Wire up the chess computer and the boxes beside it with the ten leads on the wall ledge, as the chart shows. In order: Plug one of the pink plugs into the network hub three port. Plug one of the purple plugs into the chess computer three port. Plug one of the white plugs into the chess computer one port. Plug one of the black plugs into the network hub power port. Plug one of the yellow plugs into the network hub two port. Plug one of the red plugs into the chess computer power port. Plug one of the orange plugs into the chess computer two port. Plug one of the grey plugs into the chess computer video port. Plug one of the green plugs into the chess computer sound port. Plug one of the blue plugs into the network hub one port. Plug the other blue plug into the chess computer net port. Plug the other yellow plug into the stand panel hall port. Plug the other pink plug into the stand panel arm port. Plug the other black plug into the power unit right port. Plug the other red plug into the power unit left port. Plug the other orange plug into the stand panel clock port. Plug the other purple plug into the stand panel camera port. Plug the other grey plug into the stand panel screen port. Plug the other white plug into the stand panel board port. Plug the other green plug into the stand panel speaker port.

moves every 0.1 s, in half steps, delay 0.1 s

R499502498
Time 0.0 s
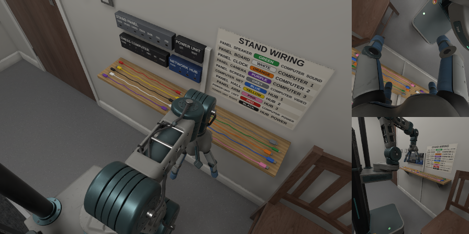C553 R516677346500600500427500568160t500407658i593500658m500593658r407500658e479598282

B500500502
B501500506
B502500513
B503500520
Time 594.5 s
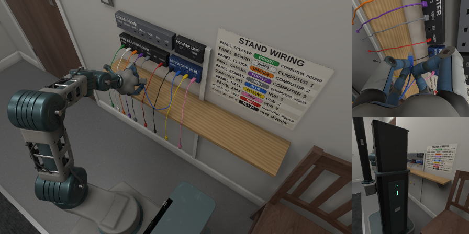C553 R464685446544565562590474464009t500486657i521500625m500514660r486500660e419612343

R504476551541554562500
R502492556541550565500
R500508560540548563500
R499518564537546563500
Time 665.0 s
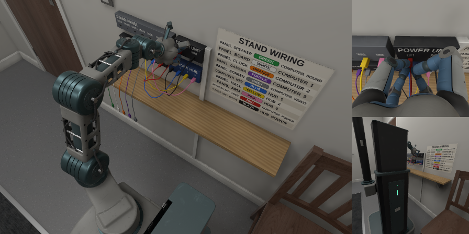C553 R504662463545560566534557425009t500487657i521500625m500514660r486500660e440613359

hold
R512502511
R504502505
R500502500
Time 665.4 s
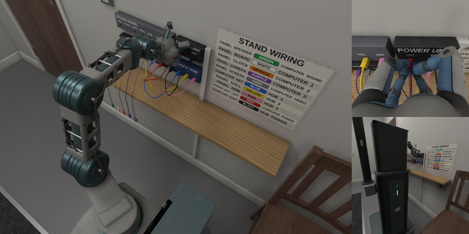C553 R504662463545560566534557425009t500487657i521500625m500514659r486500660e439613358

R497502497
R497502497
R497502497
hold
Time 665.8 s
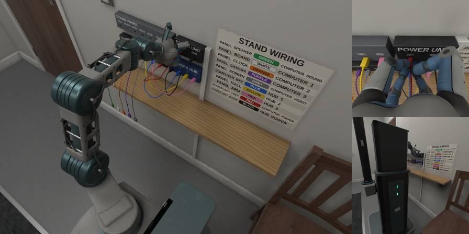C553 R504662462546559566534557425008t500487657i521500625m500514660r486500660e438613357

hold
R500500500
R501500502
R504500505
R509500508
R512502511
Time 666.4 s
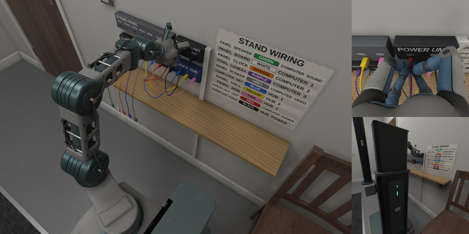C553 R504662463546559566534557425009t500487657i521500625m500514660r486500660e439613358

R514502514
R516502516
R518502519
hold
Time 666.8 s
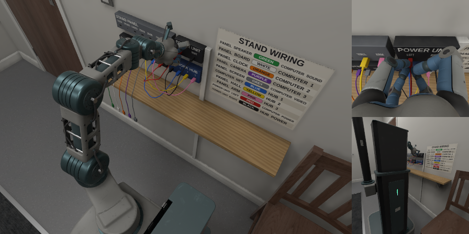C553 R504662463545560566534557425009t500487657i521500625m500514660r486500660e440613359

R517502517
R512502511
R506502508
R504502505
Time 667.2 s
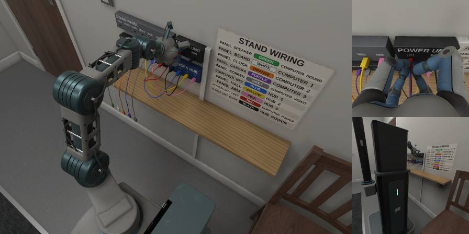C553 R504662463545560566534557425009t500487657i521500625m500514660r486500660e439613359

R501502502
R500502503
hold
R503500503
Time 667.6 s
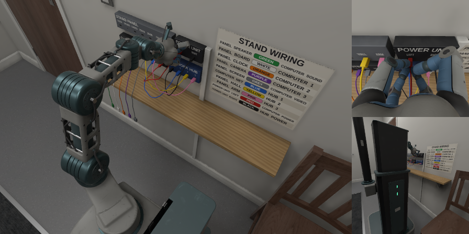C553 R504662463546559566534557425009t500487657i521500625m500514660r486500660e439613358

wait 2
Rm500506500r494500500
hold
Rm500506500r494500500
Rm500507500r494500500
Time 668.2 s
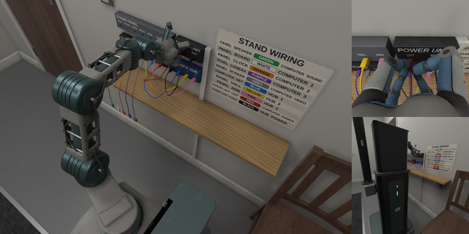C553 R505662463546559566534557425014t500487657i521500625m500519660r481500660e439613358

Rm500503499r498500499
hold
Rm500500499r500500499
Rm500500499r500500499
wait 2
R496498495
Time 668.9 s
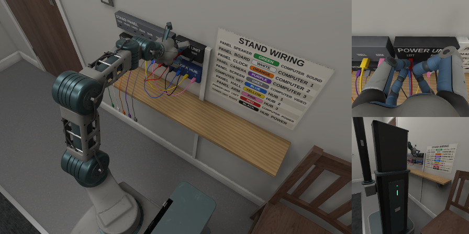C553 R504662463546559566534557425017t500487657i521500625m500522658r479500658e439613358

R491492489
R485484479
R477480467
R473476458
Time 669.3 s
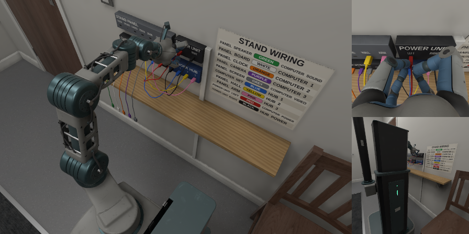C553 R501659459546559567534558426017t500487657i521500625m500522658r479500658e436612353

R470476455
R475480464
R481486474
R490494488
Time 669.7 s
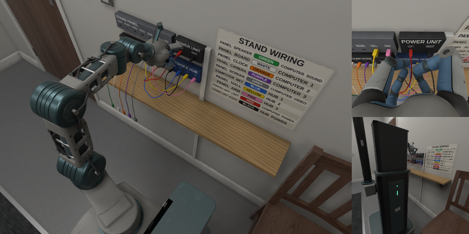C553 R496655451546559567534558426017t500487657i521500625m500522658r479500658e430610345

hold
R502500499
hold
hold
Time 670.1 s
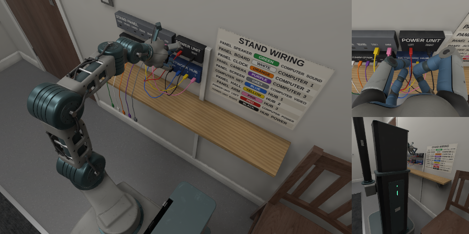C553 R495655450546559566534557426017t500487657i521500625m500522658r479500658e430610345

B506500500
B517500500
B528500501
B538500502
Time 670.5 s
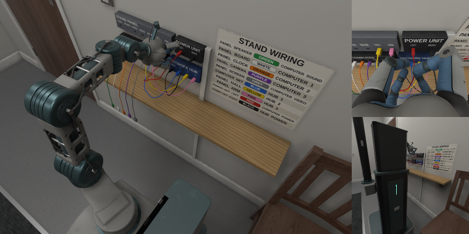C553 R490655454546559566534557425017t500487657i521500625m500522658r479500658e424610349

B547500502
R497500503 B554500501
B560500501
B564500501
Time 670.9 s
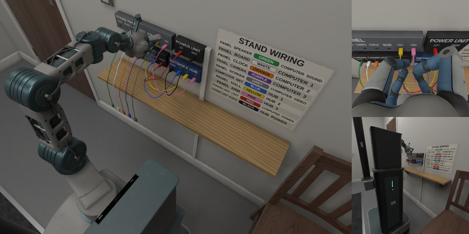C553 R471655468546559566534557426017t500487657i521500625m500522658r479500658e405610362

B565500501
B563500501
B559500501
B554500500
